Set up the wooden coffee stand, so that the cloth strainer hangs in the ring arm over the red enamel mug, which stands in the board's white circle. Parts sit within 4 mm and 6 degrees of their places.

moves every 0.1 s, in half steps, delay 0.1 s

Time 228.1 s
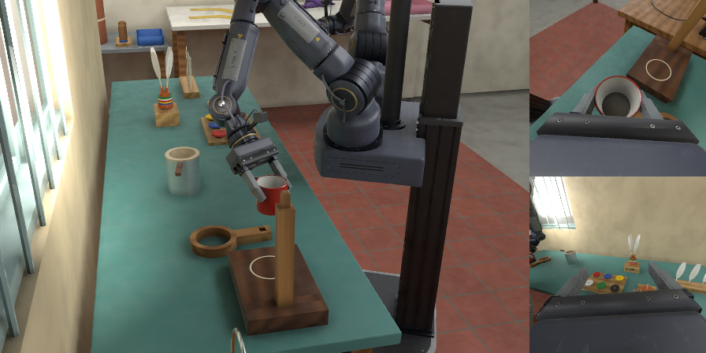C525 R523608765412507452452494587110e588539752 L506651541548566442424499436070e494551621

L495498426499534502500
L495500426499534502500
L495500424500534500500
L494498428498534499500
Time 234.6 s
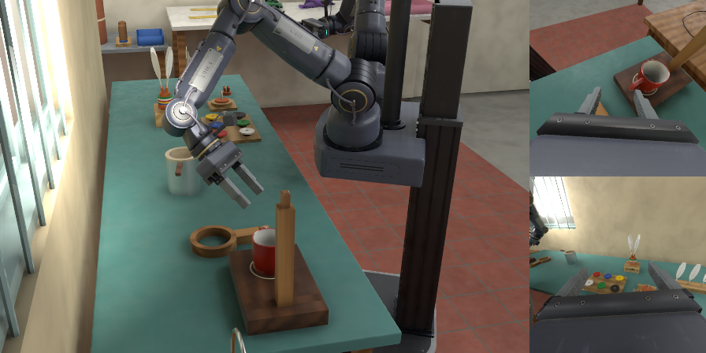C525 R523608765412507452452494587110e588539752 L494646529568568472464498407060e487559598

L494526521502464501500
L494526521502464501500
L494528521501462503500
L493528519501462503500e486536474
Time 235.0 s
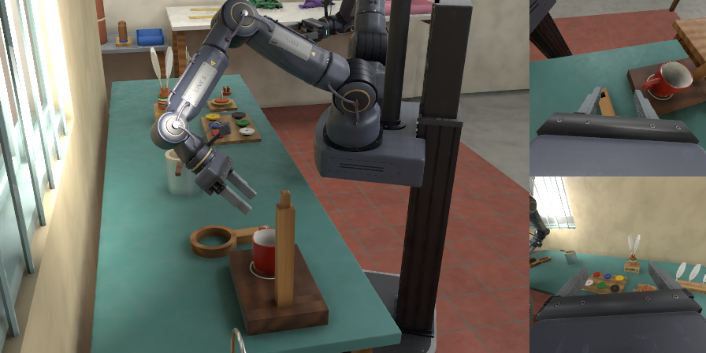C525 R523608765412507452452494587110e588539752 L492651534572568492490499401060e483566593

L494528517501464503500
L494528517502464501500
L496522516502470501500
L496516511499480502500
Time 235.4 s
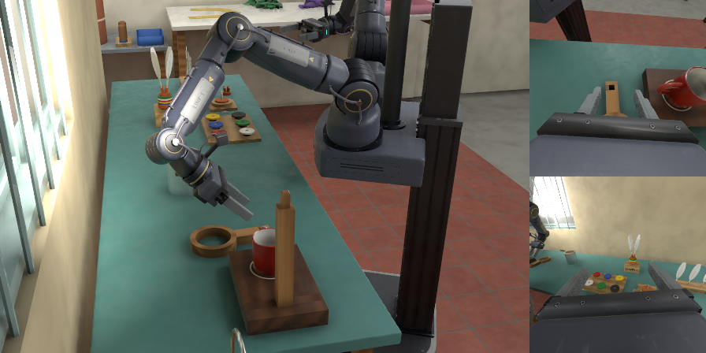C525 R523608765412507452452494587110e588539752 L490657538571569512517500401060e481573587

L498508506499488502500
hold
hold
hold
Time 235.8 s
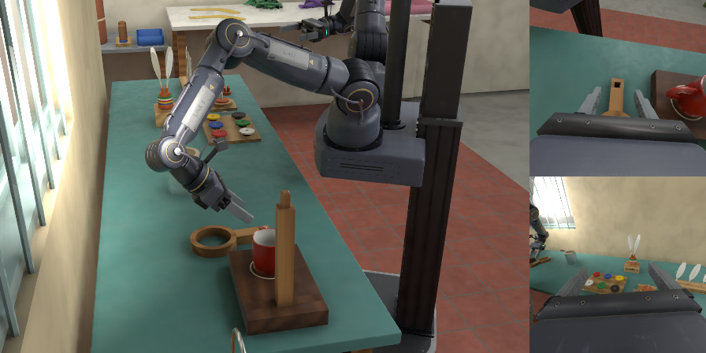C525 R523608765412507452452494587110e588539752 L489660539569570520528500404060e480575584

L508508501
L514522503500500500497
L521538506
L525550507
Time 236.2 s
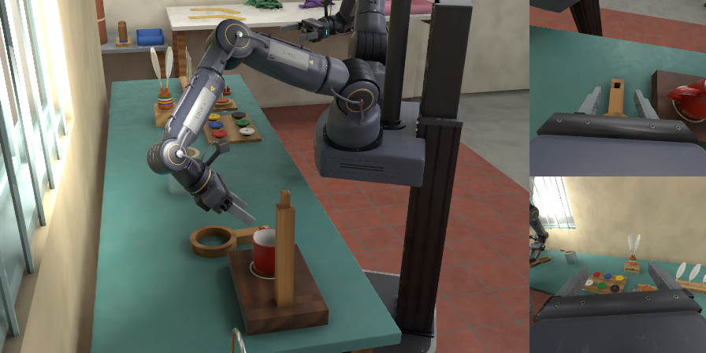C525 R523608765412507452452494587110e588539752 L491662539569570520528500404060e480576584

L524548509
L521540506500500500486
L516528504
L510516501
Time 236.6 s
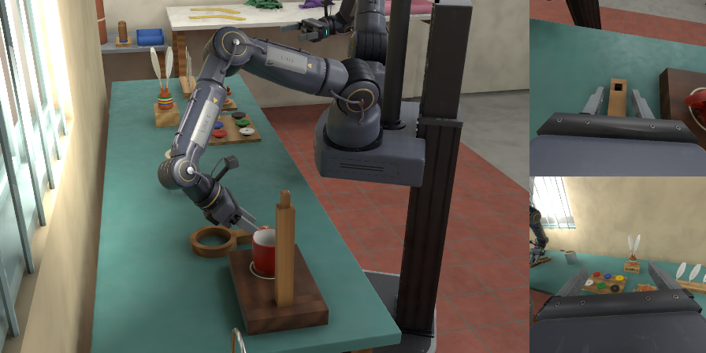C525 R523608765412507452452494587110e588539752 L495672541569569520528500404045e479580584

hold
hold
L502500501499500502460
L502500501499500502460
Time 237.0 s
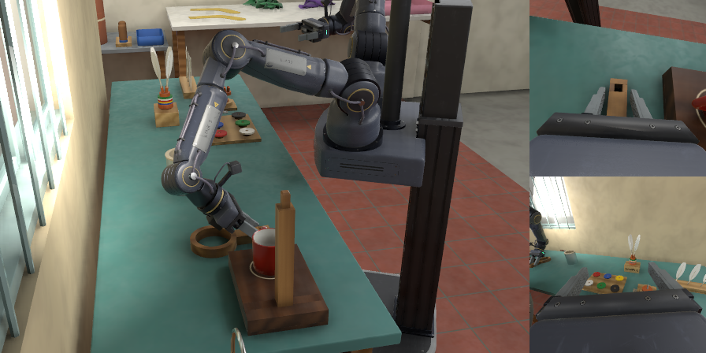C525 R523608765412507452452494587110e588539752 L497674541569569520528500404045e479581583

L502498501500500500468
hold
L501496498
L503484499e499494508
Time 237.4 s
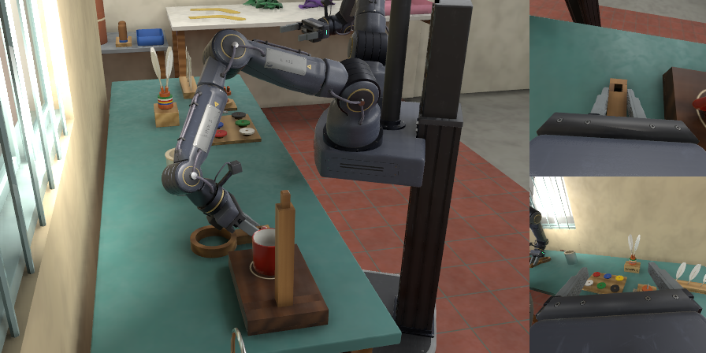C525 R523608765412507452452494587110e588539752 L497674541569569520528500404031e479581583

L503468499
L502446501
L500428500
L502436501
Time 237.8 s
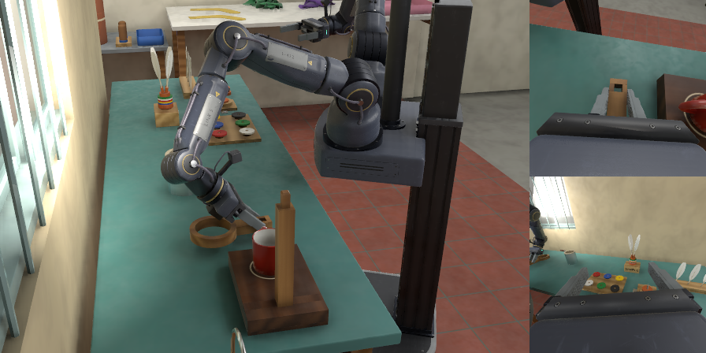C525 R523608765412507452452494587110e588539752 L497668541569570520528500404031e480577585

L502456501
L501478498
L500492500
hold
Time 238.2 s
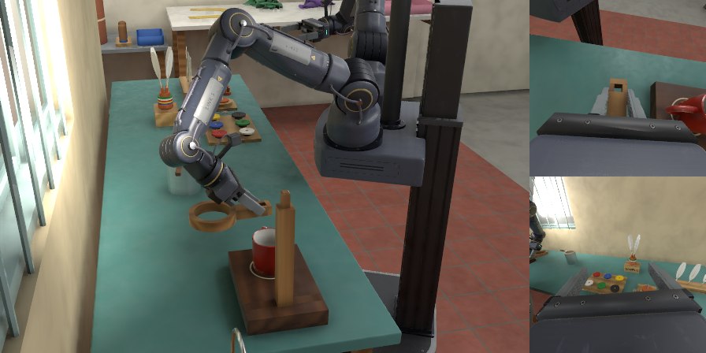C525 R523608765412507452452494587110e588539752 L497658541569569520528500404031e482570586

hold
L503494492500506500500
L505488487500512500500
L506478477499520502500
L509470469499526502500
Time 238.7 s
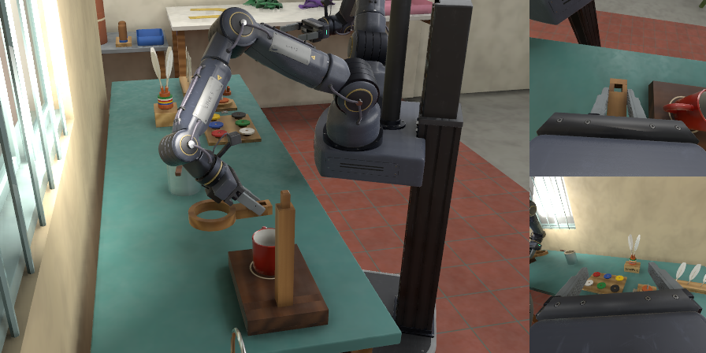C525 R523608765412507452452494587110e588539752 L497657540570569517524500403031e483569587

L511464464500530500500
L511462464500532500500e509478516
L510462461500532500500
L509462463500532500500
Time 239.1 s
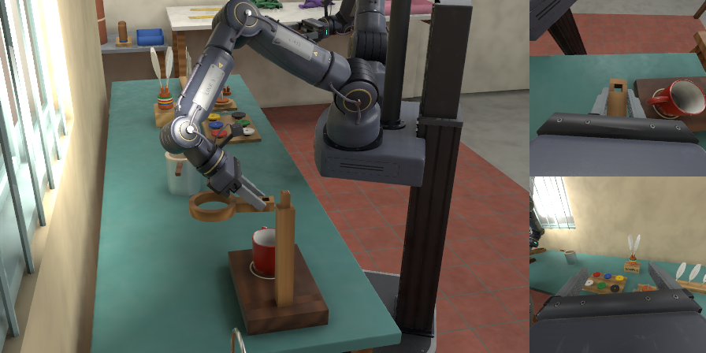C525 R523608765412507452452494587110e588539752 L499650533572570502503500400031e485564589

L510462461500534500500
L507462462500534500500
L507462462498532499500
L508462460500534500500
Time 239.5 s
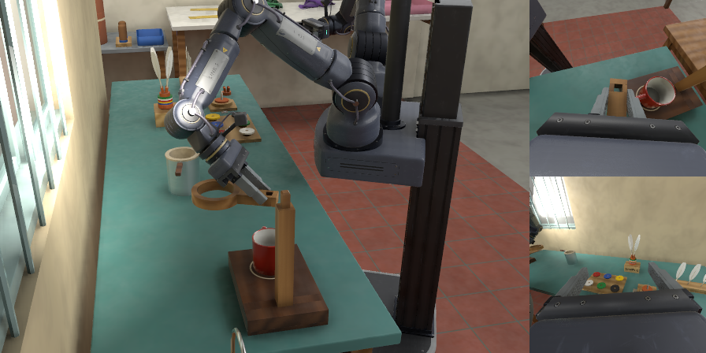C525 R523608765412507452452494587110e588539752 L500642525570570485478500402031e489558592

L509462463500532500500
L507462462499532502500
L507462462499534502500
L507464462500532500500
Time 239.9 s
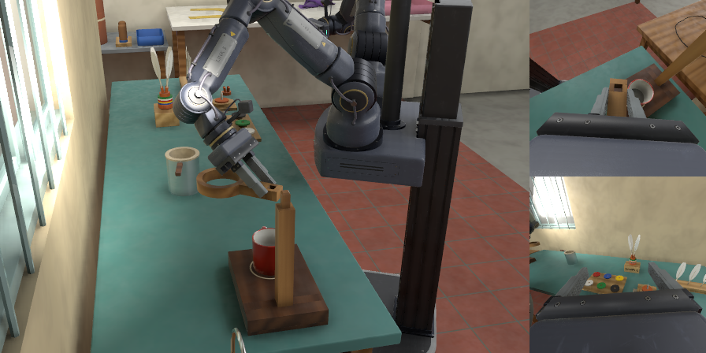C525 R523608765412507452452494587110e588539752 L501634517564570468455500411031e495550593

L507462462500532500500e529472508
L505462463500534500500e531470507
L505462463498534499500
L507462464498532499500
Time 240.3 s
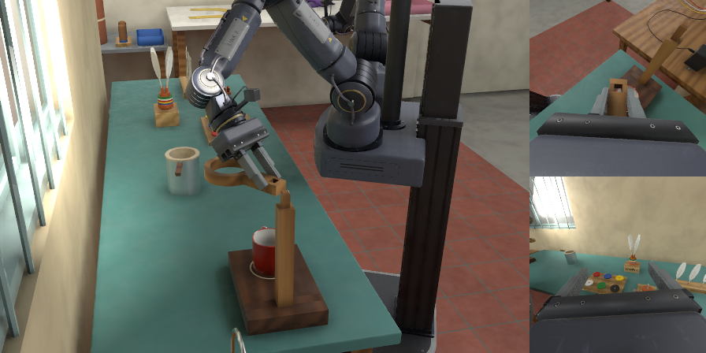C525 R523608765412507452452494587110e588539752 L502626509554570453435500424031e501543594

L505462463500532500500
L505462463500532500500
L505462463500532500500
L507462464499532502500
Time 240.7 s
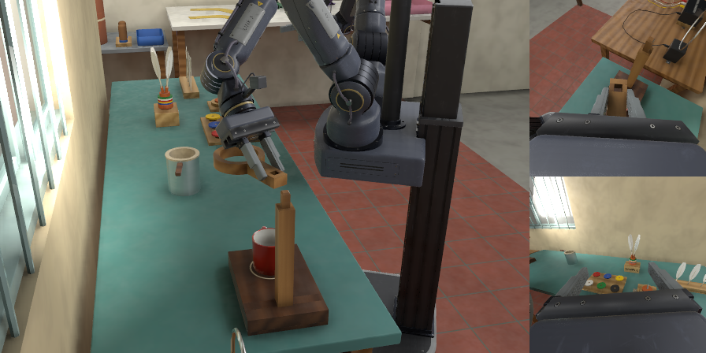C525 R523608765412507452452494587110e588539752 L503618501542569441419500442031e511536593

L505462463499534502500
L504462465500534500500
L503462467500532500500
L504466470500528500500
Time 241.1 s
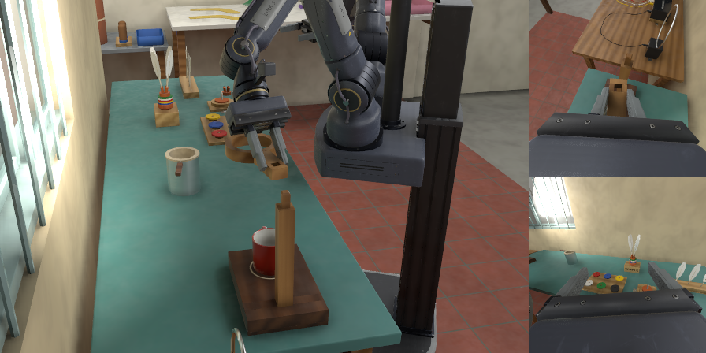C525 R523608765412507452452494587110e588539752 L504610494526569433407500464031e524530590

L504474476500522500500
L502484484500514500500
L501492492
hold
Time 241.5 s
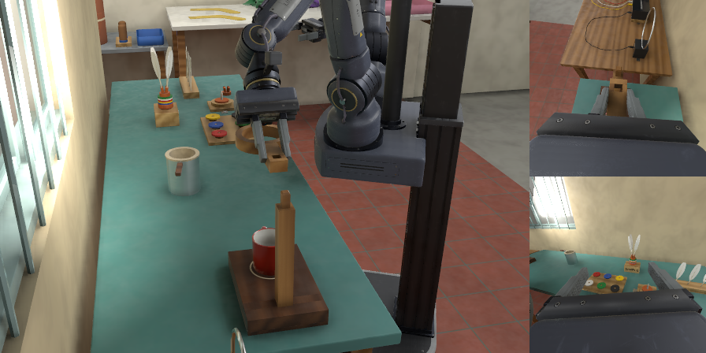C525 R523608765412507452452494587110e588539752 L504605488514570430402500480031e536527585

hold
hold
L505500485
L510502467
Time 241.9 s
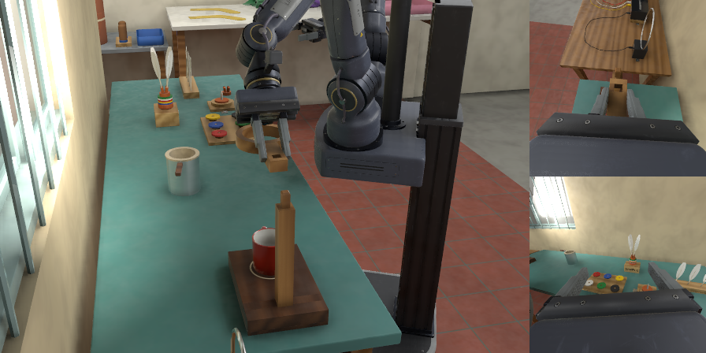C525 R523608765412507452452494587110e588539752 L504605488514569430402500480031e536527585

L514504450
L515506441
L513508445
L510510461
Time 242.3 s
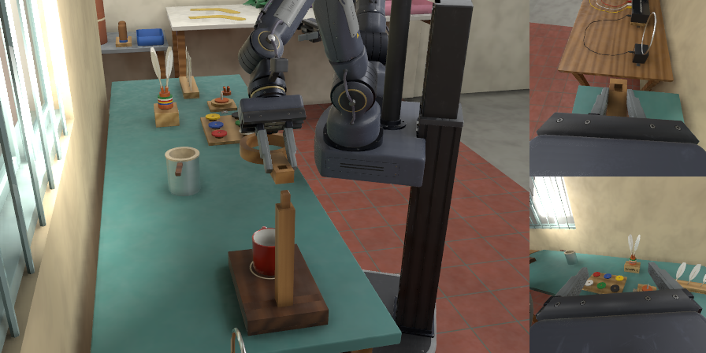C525 R523608765412507452452494587110e588539752 L506605479515569430402500480031e530530582

L507512479
L505514491
L503514499
L502510501
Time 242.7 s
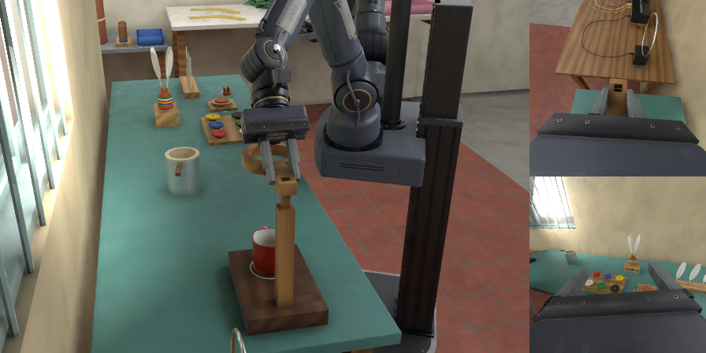C525 R523608765412507452452494587110e588539752 L507609473514569429402500480031e525532579

hold
hold
hold
L502506501
L503514499
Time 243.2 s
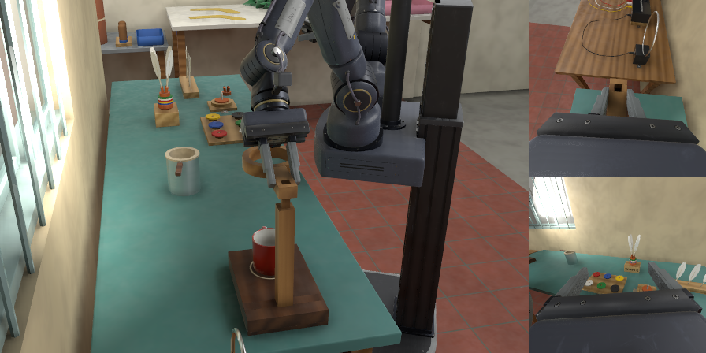C525 R523608765412507452452494587110e588539752 L507610473514569430402500480031e525533579

L503522499
L502526501
L502522501
L502514501
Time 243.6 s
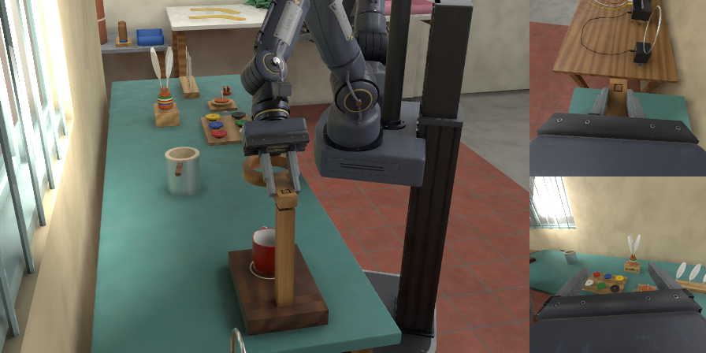C525 R523608765412507452452494587110e588539752 L507615473514569429402500480031e522534578

hold
L502502501
hold
hold
L503500499
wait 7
L502500501500500500517
hold
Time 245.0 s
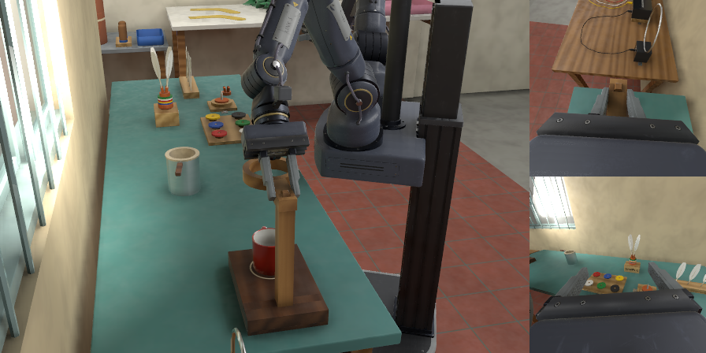C525 R523608765412507452452494587110e588539752 L507616473514569429402500480031e520535578

hold
hold
L501498498
L501498498
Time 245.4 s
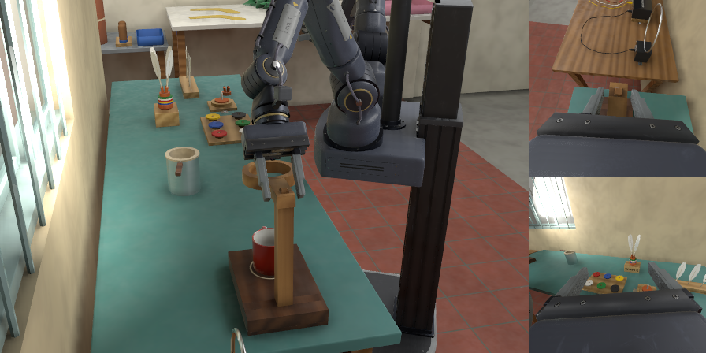C525 R523608765412507452452494587110e588539752 L507616473514569429402500480048e520535578

L502496501
L500488511
L496476522500502500507
L491456537
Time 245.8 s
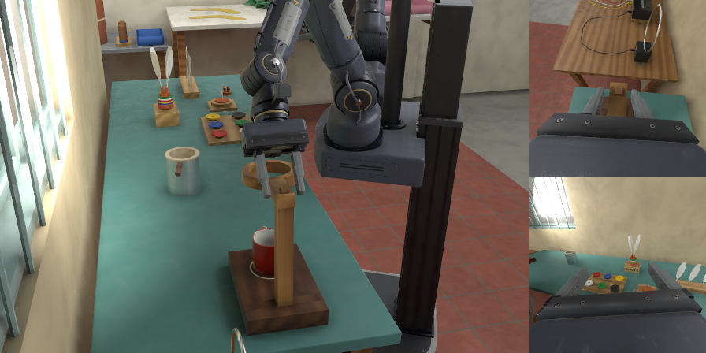C525 R523608765412507452452494587110e588539752 L507615474515569429402500480048e521534579

L491446550500500500508
L481448563
L472462571500500500500e592478497
L461482579500502500500e605490461
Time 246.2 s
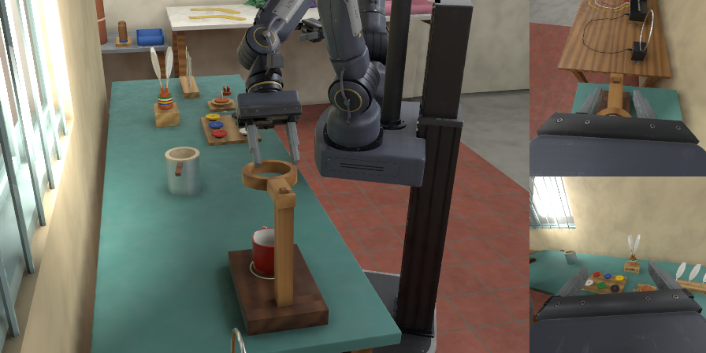C525 R523608765412507452452494587110e588539752 L503604486514569429402500481056e533528584

L456498582500504500495
L449502588500504500500
L450506591500504500493
L450512592500504500500
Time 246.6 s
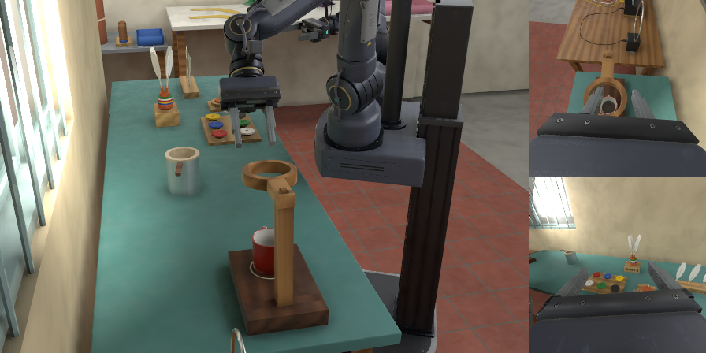C525 R523608765412507452452494587110e588539752 L495603501512569429401499483051e550528576

L450518591500504500500
L449520590501504498500
L447524594502504501496
L448528592502504501500
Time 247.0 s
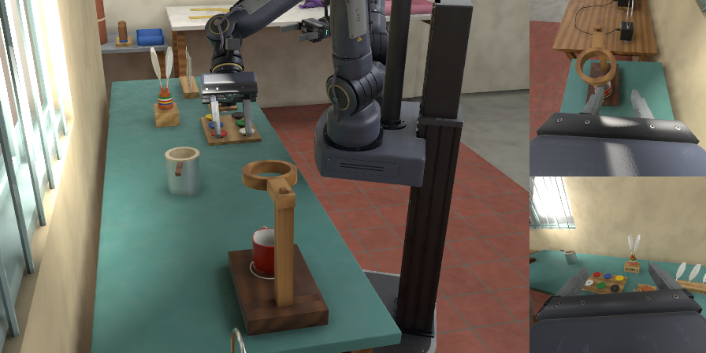C525 R523608765412507452452494587110e588539752 L483607524510569428401500487045e542526584

L448532592502506501500
L448534592500506500500
L448536592500504500497
L449538590502504501500
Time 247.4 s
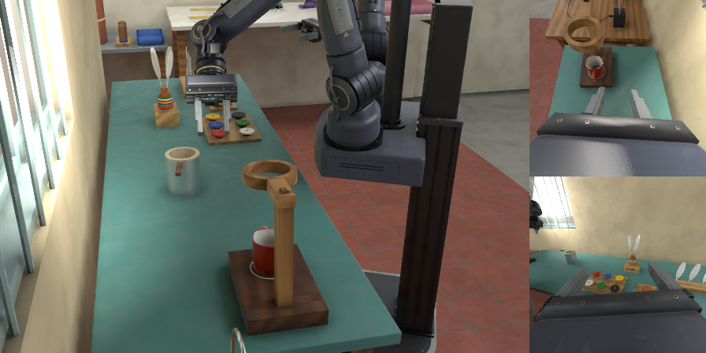C525 R523608765412507452452494587110e588539752 L471614544507569428400500490042e530527598

L449542588502504501500
L452544587502506501500e448528568
L453546583
L453548585500506500500
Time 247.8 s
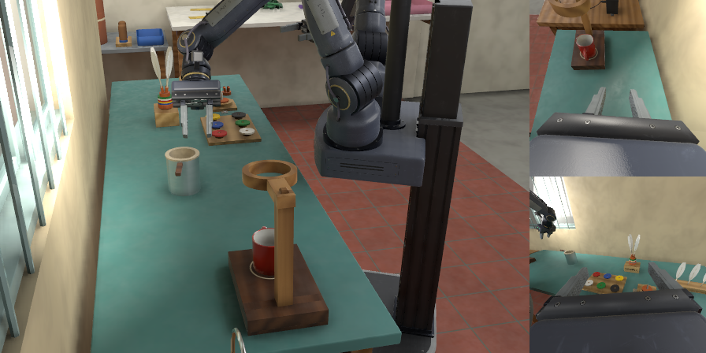C525 R523608765412507452452494587110e588539752 L460623563505569428400500494042e518531613

L455550577
L458550574502504501500
L463548567502504501500
L474538550
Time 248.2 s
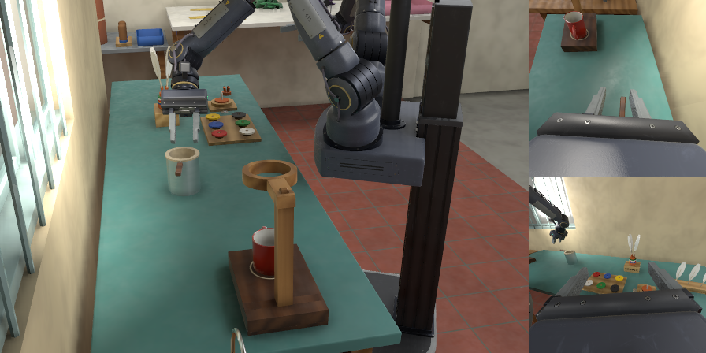C525 R523608765412507452452494587110e588539752 L451634580503569428400500496042e508540625

L484524528500502500500
L492510510
hold
hold
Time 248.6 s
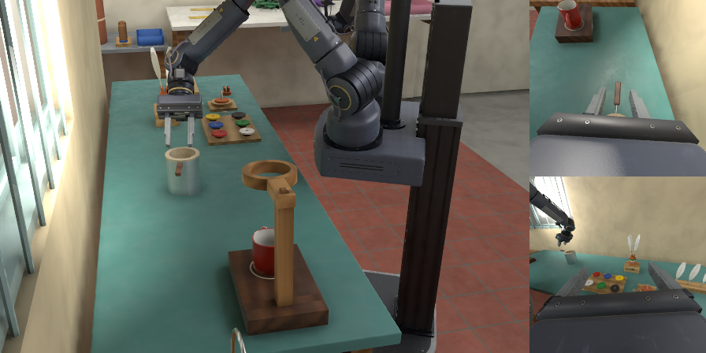C525 R523608765412507452452494587110e588539752 L447638586502569428400500498042e504545630

hold
hold
hold
L501498496
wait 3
L503510492
L503522486502500501497
L502540477
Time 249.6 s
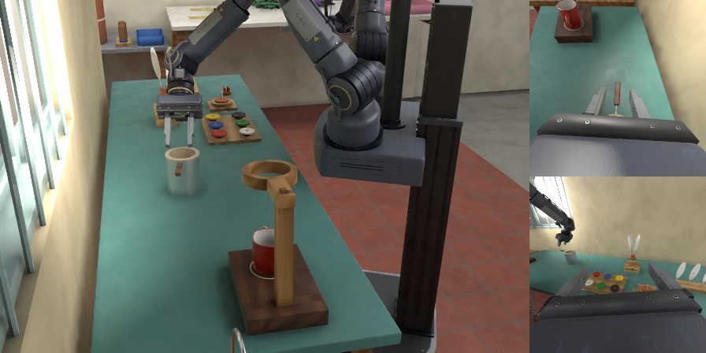C525 R523608765412507452452494587110e588539752 L447639585502569428400500498042e504545630

L500550470
L500550470
L501542475
L502528484
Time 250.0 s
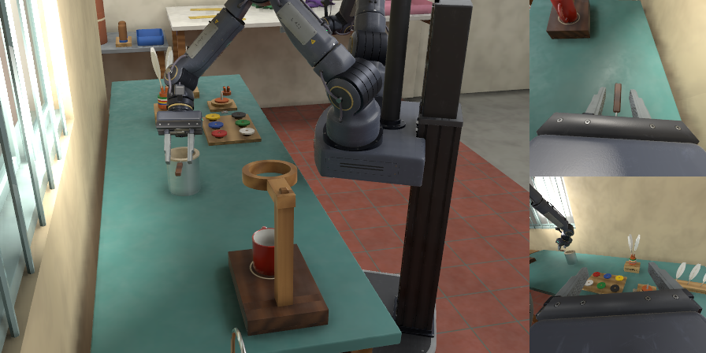C525 R523608765412507452452494587110e588539752 L447648580502569428400500498042e498550630

L502516488500500500487
L501506496
hold
hold
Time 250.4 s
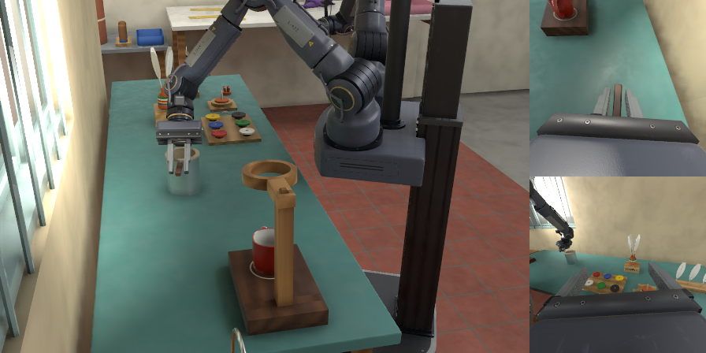C525 R523608765412507452452494587110e588539752 L447653578502569428400500498026e496553630

L503500499500500500473
hold
hold
hold
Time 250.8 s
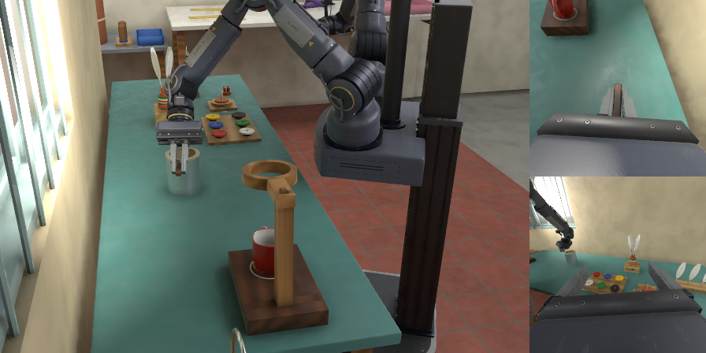C525 R523608765412507452452494587110e588539752 L447653578502569428400500498013e496553630

L501492496
L501478496
L501454498
L501430498
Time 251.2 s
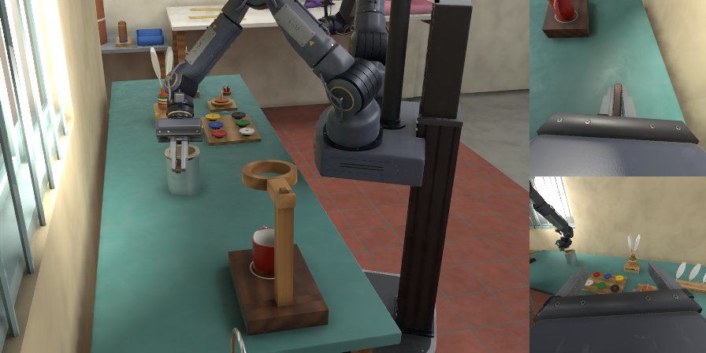C525 R523608765412507452452494587110e588539752 L447650577502569428400500498013e497551629

L503414499
L503412497e544458484
L501422498
L501446498
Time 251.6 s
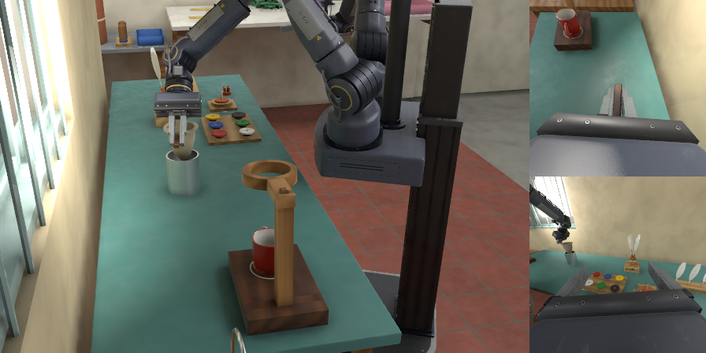C525 R523608765412507452452494587110e588539752 L447632578501570428400500498013e505542625

L501468496
hold
hold
hold
